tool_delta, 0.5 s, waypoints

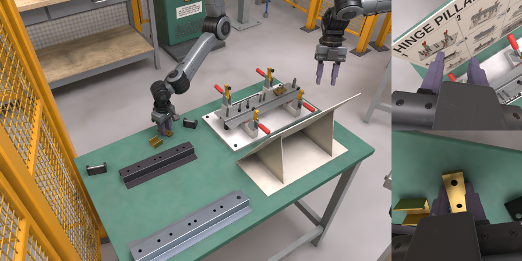R -154 974 1020, 0 100 0, 62 0 78, 27. L 444 684 956, -5 92 -39, -98 4 21, 38. Base. Camera 986, -2 69 72, 100 2 0

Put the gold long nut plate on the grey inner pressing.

R460542436500500475486 L500500500 B500500500
